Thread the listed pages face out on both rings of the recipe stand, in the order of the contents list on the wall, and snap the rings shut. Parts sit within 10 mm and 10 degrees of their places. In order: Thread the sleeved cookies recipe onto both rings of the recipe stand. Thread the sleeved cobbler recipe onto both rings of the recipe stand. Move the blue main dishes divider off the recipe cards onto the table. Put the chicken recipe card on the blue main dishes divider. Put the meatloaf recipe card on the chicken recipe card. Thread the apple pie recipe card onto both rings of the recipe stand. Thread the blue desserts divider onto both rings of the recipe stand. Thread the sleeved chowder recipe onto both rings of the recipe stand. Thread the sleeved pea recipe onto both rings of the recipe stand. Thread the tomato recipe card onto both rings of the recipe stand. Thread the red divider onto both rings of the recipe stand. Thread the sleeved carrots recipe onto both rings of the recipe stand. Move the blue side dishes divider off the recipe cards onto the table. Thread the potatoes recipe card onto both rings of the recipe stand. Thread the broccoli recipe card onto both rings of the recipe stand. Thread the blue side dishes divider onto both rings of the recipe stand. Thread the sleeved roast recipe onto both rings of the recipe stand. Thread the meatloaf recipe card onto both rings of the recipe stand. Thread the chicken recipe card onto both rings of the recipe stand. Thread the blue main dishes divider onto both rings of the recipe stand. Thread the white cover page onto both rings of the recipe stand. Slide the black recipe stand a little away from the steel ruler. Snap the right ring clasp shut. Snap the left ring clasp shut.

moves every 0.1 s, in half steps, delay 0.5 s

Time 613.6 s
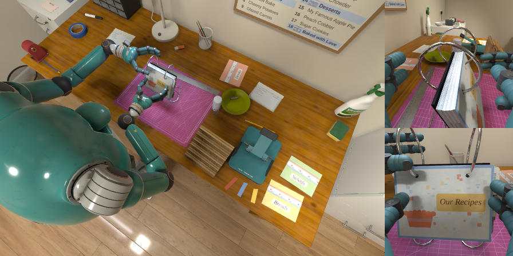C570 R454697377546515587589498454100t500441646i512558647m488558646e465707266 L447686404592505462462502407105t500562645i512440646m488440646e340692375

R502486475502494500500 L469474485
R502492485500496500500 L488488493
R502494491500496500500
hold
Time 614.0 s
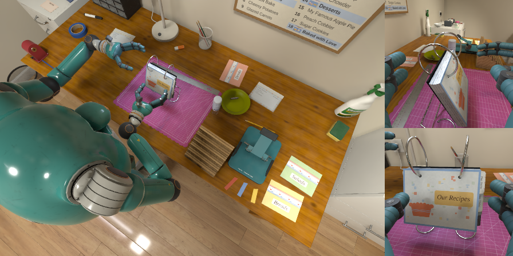C570 R454692367538516591592498462100t500441646i512558647m488558646e472705256 L429679404593506463463502407105t500562645i512440646m488440646e326691374

hold
hold
R500500500
hold
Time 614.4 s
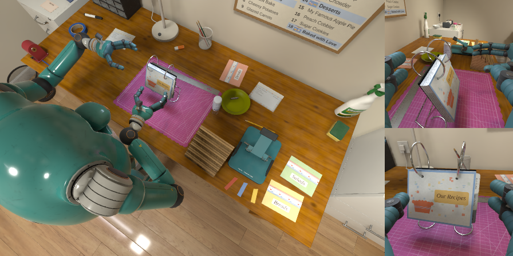C570 R454690362534515593594498466100t500441646i512558647m488558646e476704251 L424674401593506463462502407105t500562645i512440646m488440646e318690372

L500502502
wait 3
R513498495498502500500
R532494490496500499500e530484490
R558490485498496499500e549470465
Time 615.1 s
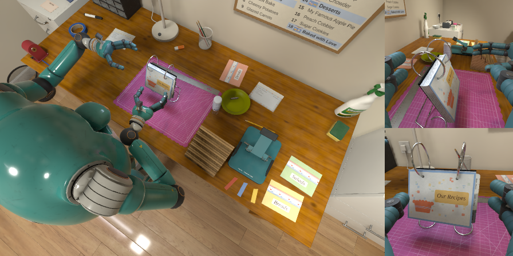C570 R454689361533515593594498467100t500441646i512558647m488558646e477703250 L424674401593505462462502407105t500562645i512440646m488440646e319690372

R580486483501490498500e556458436
R602486486502480500500e562440414
R612488492500472500500e569426416
R614488510491474504500e590404458
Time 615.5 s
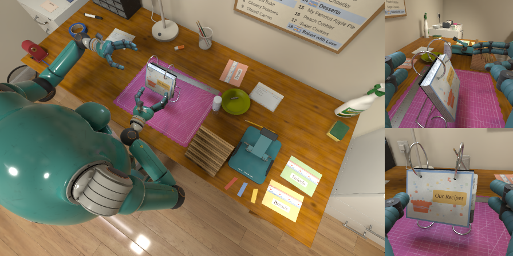C570 R456689361534516593594498466100t500441646i512558647m488558646e477703250 L424674402592505462462502407105t500562645i512440646m488440646e319690372

R607494530478482510500
R599496555468500510500
R590508570461518510500
R571512575464532503500e535468619
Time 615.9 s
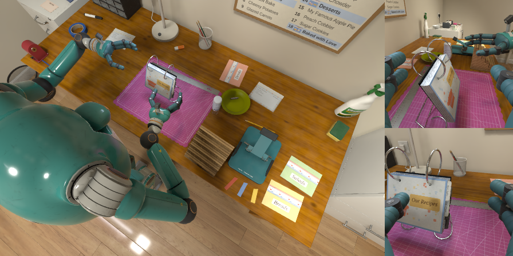C570 R474686358524516596597497477100t500441646i512558647m488558646e489694238 L424674402593505462462502407105t500562645i512440646m488440646e319690372

R558514572470542495500e506500629
R552524573477542491500e484522624
R549538576483536492500e472528615
R538554569488524495500e468526585
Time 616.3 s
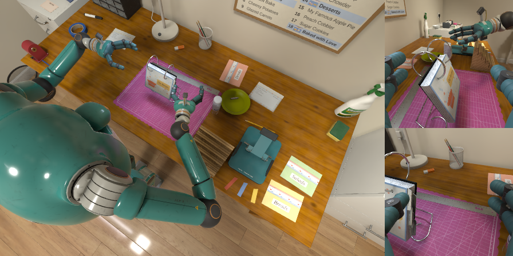C570 R497685365516533593599501483100t500441646i512558647m488558646e509672237 L424674402593505462462502407105t500562645i512440646m488440646e319690372

R527570557e469524556
R514580540e471528530
R503586528500500500500e470534518
R497586521e469534514 L500500500
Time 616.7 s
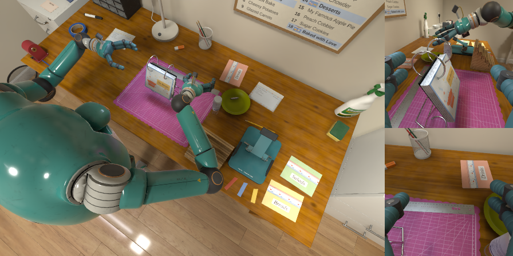C570 R511690381540549577590493457100t500441646i512558647m488558646e512670263 L424675402592505462462502407105t500562645i512440646m488440646e319690372

R497586521500500500500e467532515
R499582519e467530517
R499578519
R500560515
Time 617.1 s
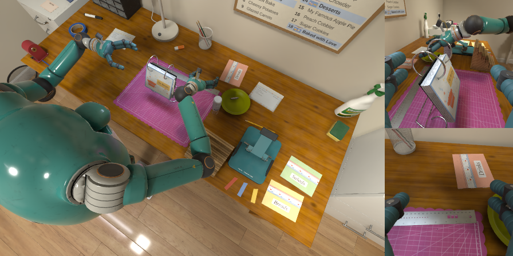C570 R517704392547552571586490450100t500441646i512558647m488558646e506675277 L424674402592505462462502407105t500562645i512440646m488440646e319690372

R501540510e467526508
R501520504e476520502
hold
hold
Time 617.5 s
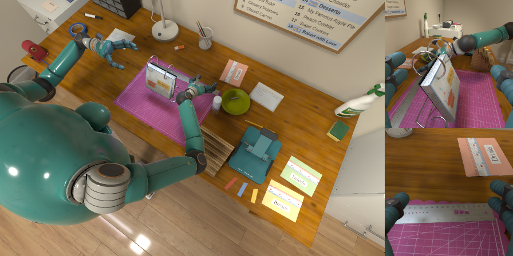C570 R516722396547552571586490450100t500441646i512558647m488558646e499682280 L424674402592505462462502407105t500562645i512440646m488440646e319690372

hold
R500506498
R498514499
R498516500
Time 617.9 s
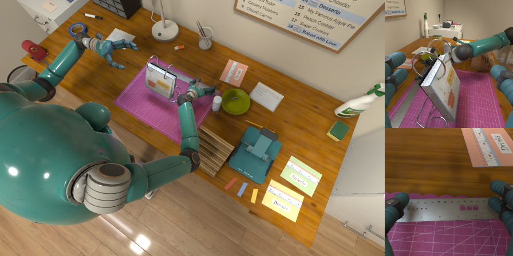C570 R516730398547552571586490450100t500441646i512558647m488558646e493687283 L424674402593505462462502407105t500562645i512440646m488440646e319690372

R500514500
R502510500
R500508500
R500506500
hold
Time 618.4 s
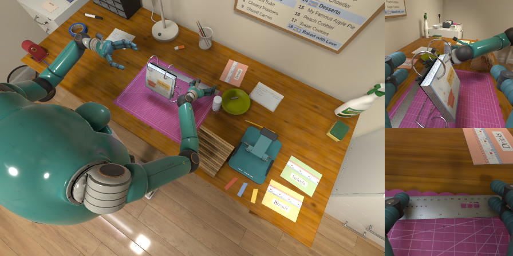C570 R516732397547552571586490450100t500441646i512558647m488558646e492688282 L424674402593505462462502407105t500562645i512440646m488440646e319690372

R499506496t500500499
R496506493498502500500
R493506487498504499500t500499499
R489506482498504499500t500499500
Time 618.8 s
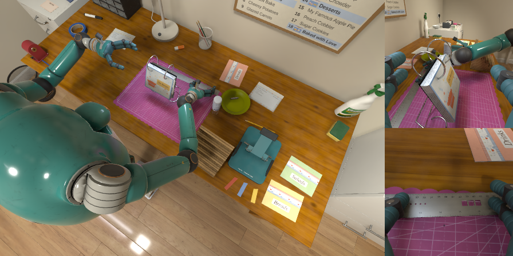C570 R516734398547552572586490450100t500441646i512558647m488558646e491689283 L424674402593505462462502407105t500562645i512440646m488440646e319690372

R488506478498504499500
R488506478498504499500
R486506479498506499500
R486506479
R489506482498504499500
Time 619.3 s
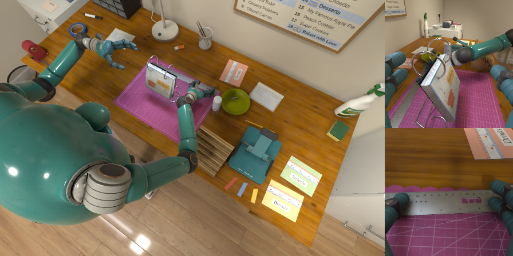C570 R515734396548552571586491449099t500441645i512558647m488558646e490690282 L424674402593505462462502407105t500562645i512440646m488440646e319690372

R494506485
R496504491
Rt500500501
hold
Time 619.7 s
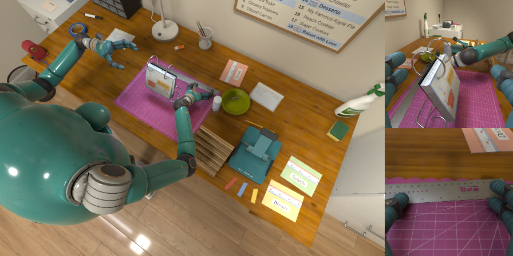C570 R513734392550552569584491446100t500441645i512558647m488558646e489692278 L424674402592505462462502407105t500562645i512440646m488440646e319690372

hold
R502494500495500495500t500501500
R505486503494500493500
R515484519496500493500
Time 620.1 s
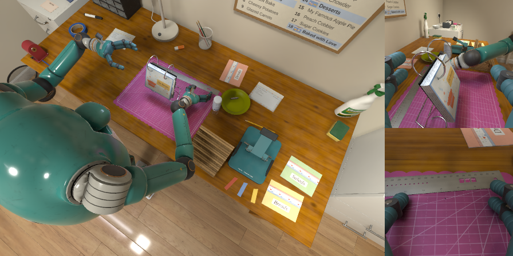C570 R511734390552552568583491445100t500440645i512558647m488558646e488694276 L424674402593505462462502407105t500562645i512440646m488440646e319690372

R524488535
R527496542e503478545
R528500544t500499500e501478545
R521504534e497484536
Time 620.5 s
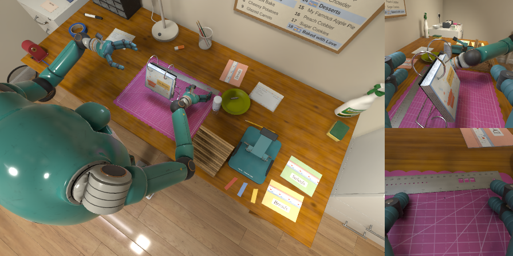C570 R511733389552552567582488445100t500441646i512558647m488558646e488693276 L424674402592505462462502407105t500562645i512440646m488440646e319690372

R511510520e496492524
R507508511e497498513
R503510503
R500506500
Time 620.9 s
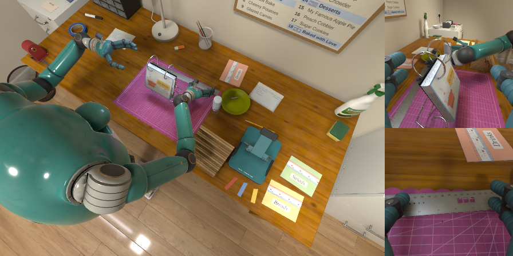C570 R517731397554552567582486445099t500441646i512558647m488558646e489690283 L424674402593505462462502407105t500562645i512440646m488440646e319690372

R500502498
R496502493
R493502489
R490502484
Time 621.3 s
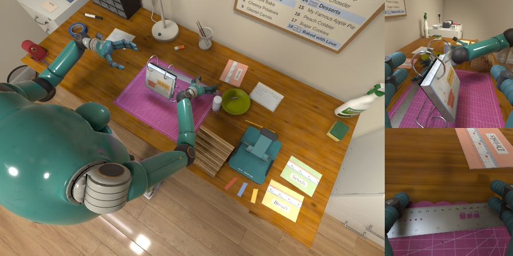C570 R519733401554552567582486445100t500441646i512558647m488558646e488688289 L424674402592505462462502407105t500562645i512440646m488440646e319690372

R487502483
R489502480
R489502480t500500499
R489502482498500500500
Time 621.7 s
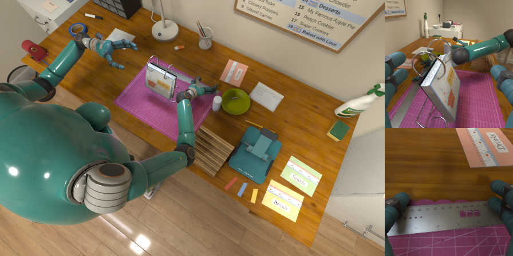C570 R519733400554552567582486445100t500441646i512558647m488558646e488689288 L424674402593505462462502407105t500562645i512440646m488440646e319690372

R492502484
R493502487
R494502491
hold
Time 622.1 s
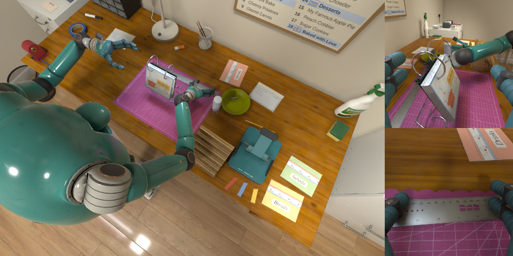C570 R516733396554552567582486445100t500441646i512558647m488558646e488690284 L424674402592505462462502407105t500562645i512440646m488440646e319690372

hold
hold
Rt500499501
hold
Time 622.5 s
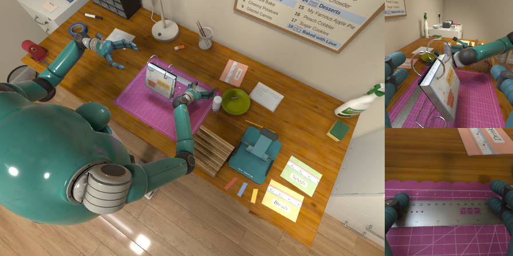C570 R514733394553552567582486445099t500441645i512558647m488558646e488692281 L424674402593505462462502407105t500562645i512440646m488440646e319690372

hold
hold
hold
hold
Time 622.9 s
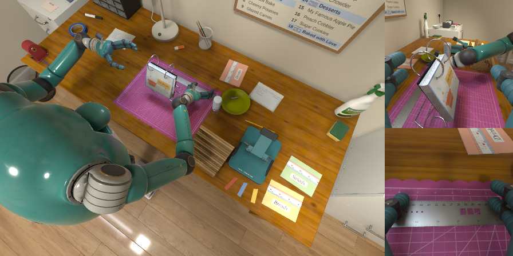C570 R514733393553552567582486445099t500441645i512558647m488558646e488692281 L424674402593505462462502407105t500562645i512440646m488440646e319690372

hold
Rt500499499
hold
Rt500498499
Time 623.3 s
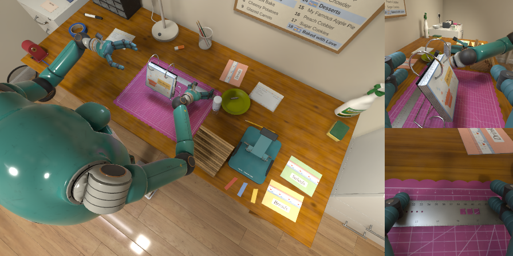C570 R514733393553552567582487445099t500441646i512558647m488558646e488692281 L424674402593505462462502407105t500562645i512440646m488440646e319690372

hold
hold
hold
Rt500499500
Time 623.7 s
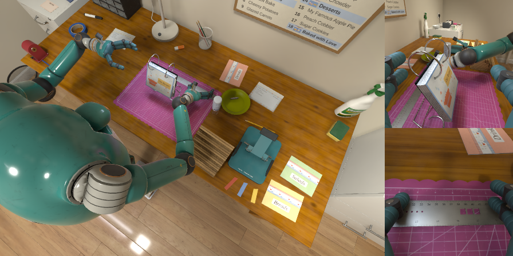C570 R514733393553552567582487445099t500441646i512558647m488558646e488692281 L424674402593505462462502407105t500562645i512440646m488440646e319690372

hold
hold
hold
hold
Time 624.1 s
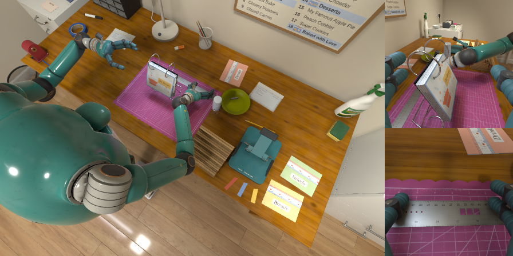C570 R514733393553552567582486445100t500441645i512558647m488558646e488692281 L424674402593505462462502407105t500562645i512440646m488440646e319690372

hold
hold
hold
Rt500499501
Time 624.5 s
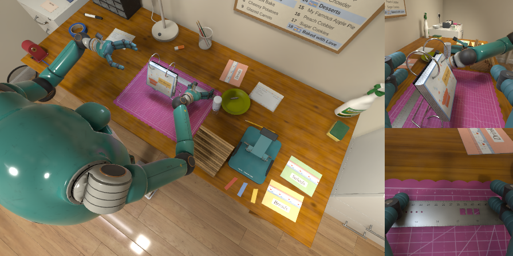C570 R514733393553552567582486445100t500441645i512558647m488558646e488692281 L424674402593505462462502407105t500562645i512440646m488440646e319690372

hold
hold
hold
hold
